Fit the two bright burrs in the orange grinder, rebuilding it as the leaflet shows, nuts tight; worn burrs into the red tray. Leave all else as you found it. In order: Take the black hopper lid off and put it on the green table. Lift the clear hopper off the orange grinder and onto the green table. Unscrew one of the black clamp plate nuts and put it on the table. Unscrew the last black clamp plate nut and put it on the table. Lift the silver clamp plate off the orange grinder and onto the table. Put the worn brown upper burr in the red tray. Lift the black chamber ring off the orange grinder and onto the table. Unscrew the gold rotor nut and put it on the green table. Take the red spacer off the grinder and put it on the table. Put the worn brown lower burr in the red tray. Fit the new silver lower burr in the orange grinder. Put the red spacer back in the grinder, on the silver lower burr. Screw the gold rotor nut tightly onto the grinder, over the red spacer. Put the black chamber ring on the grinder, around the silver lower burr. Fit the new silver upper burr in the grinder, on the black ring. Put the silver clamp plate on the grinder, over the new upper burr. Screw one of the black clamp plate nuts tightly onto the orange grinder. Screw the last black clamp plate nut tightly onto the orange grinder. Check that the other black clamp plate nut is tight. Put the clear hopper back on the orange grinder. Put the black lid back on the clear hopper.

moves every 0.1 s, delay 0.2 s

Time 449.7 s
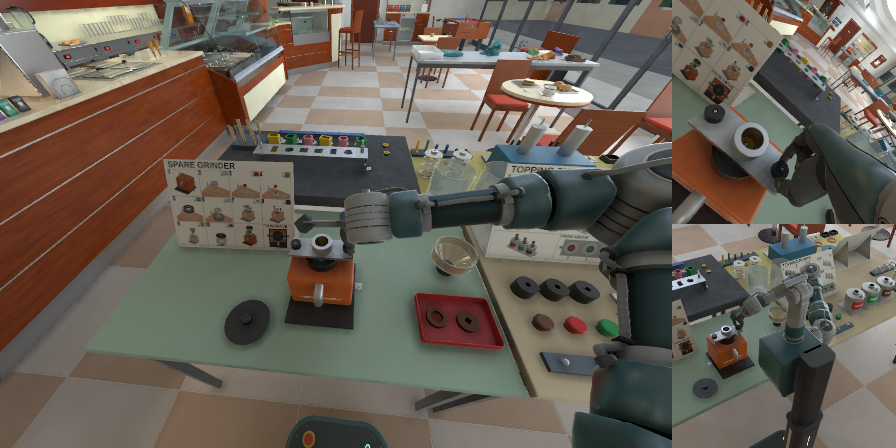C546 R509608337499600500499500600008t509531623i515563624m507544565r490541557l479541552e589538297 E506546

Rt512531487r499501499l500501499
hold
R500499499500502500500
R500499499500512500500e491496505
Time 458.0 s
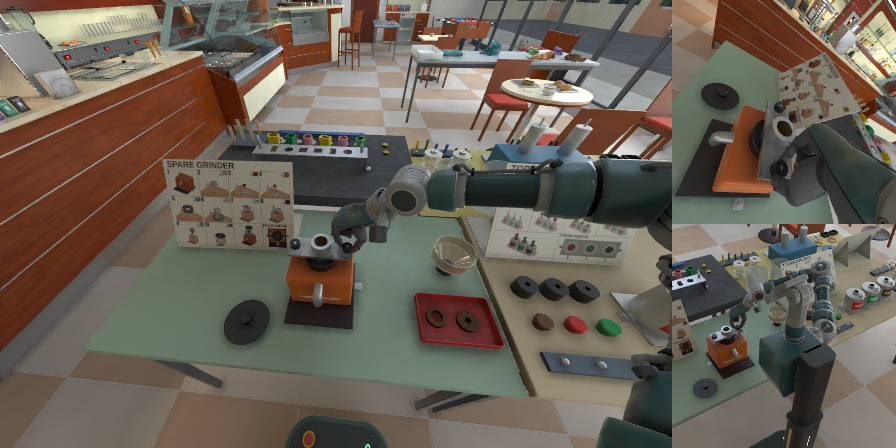C546 R509608338500600500414500550008t515531624i515564625m506543568r490540560l479540554e596531288 E506546

R500500499500525500500
R500500500500522500500t508530487m500500497r500501498l500501498
R501500500500517500500
R501500500500510499500
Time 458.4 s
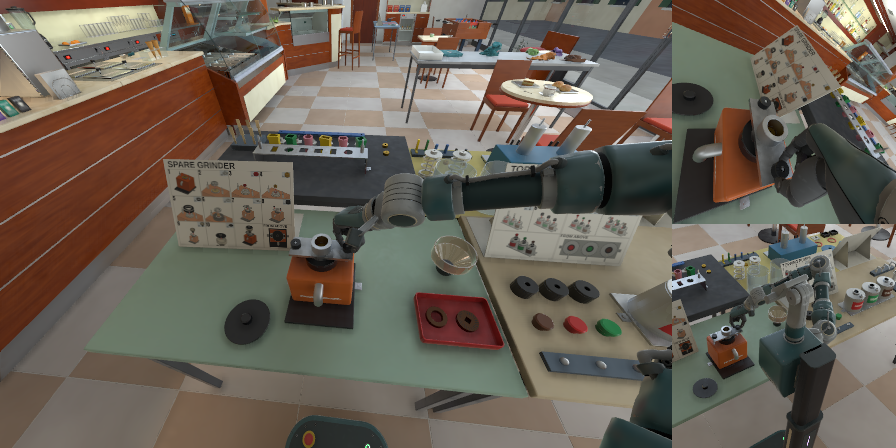C546 R509608338500600500435500576007t509531623i516563625m506543565r490541557l478541552e594526289 E506546

Rt513531487m500502499r499501499l500501499
R501499500500502499500
hold
Rt514531487r500501500
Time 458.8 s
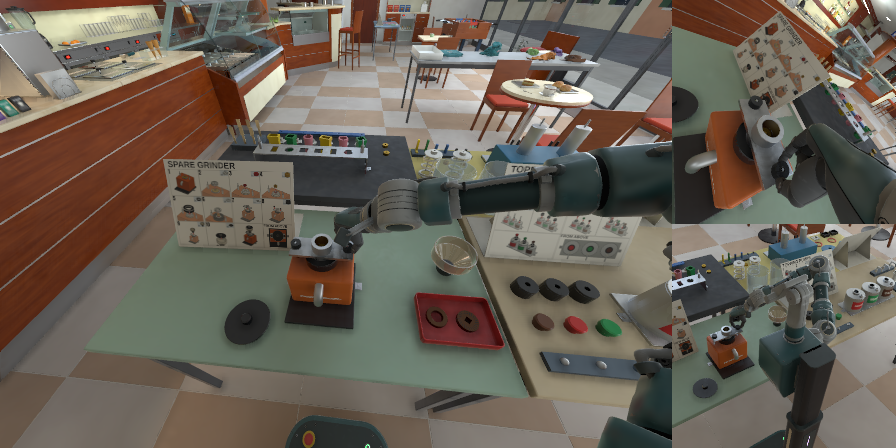C546 R509608338500600500441500581008t509531623i517563625m506545563r490542556l478542551e594526289 E506546

hold
R499500499500500500500
Rt514531486
hold
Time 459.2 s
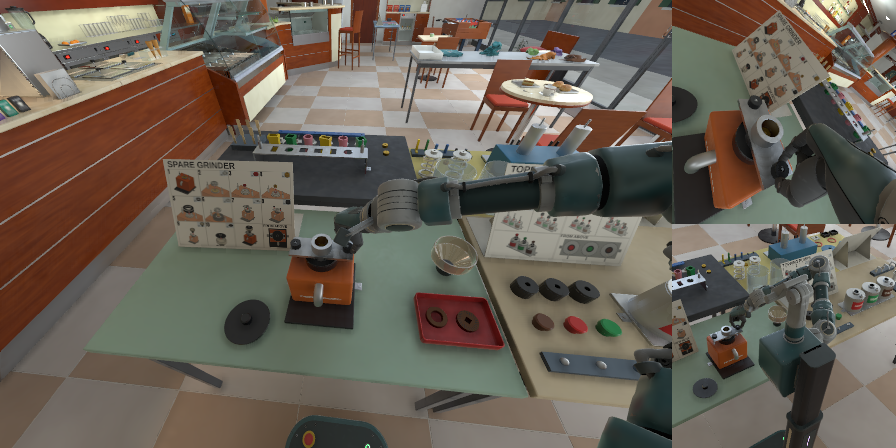C546 R509608338500600500441500581009t510530623i517563625m506545563r490543556l478542551e594526289 E506546

Rt515532486
R499500499500500500500
hold
hold
